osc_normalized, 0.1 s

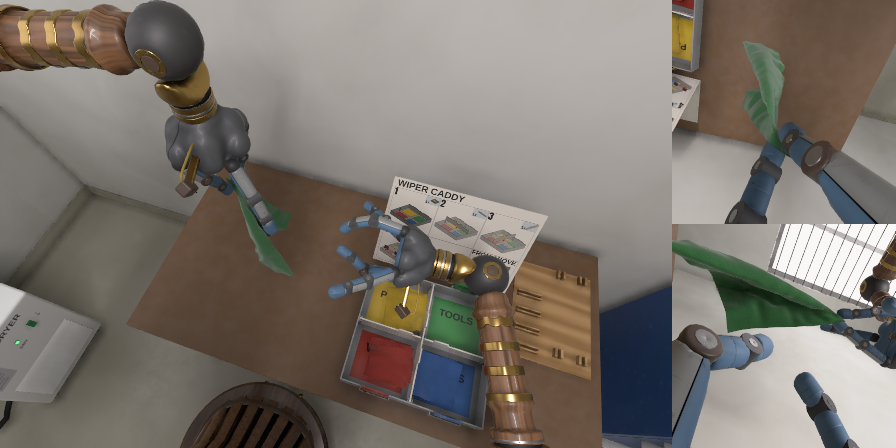R 571 -181 424, -2 100 -3, 42 4 90, 35, tips 0 -27 179, 146 0 158, 0 27 178, -146 0 158. L 556 44 548, 0 1 -100, -87 50 0, 0, tips 0 7 182, 125 0 172, -2 -12 184, -127 0 172. Base. Camera 257 -259 1090, 45 15 -88, 31 -95 0

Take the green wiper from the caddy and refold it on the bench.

[-0.010, -0.008, -0.035, 0.008, 0.096, -0.001, 0.65, 0.000, 0.000, 0.000, 0.000, 0.000, 0.000, 0.000, 0.000, 0.000, 0.000, 0.000, 0.000, 0.000, 0.000, 0.000, 0.000, 0.000, 0.000, 1.00, 0.000, 0.000, 0.000, 0.000, 0.000, 0.000, 0.000, 0.000, 0.000, 0.000, 0.000, 0.000, 0.000, 0.000, 0.000]
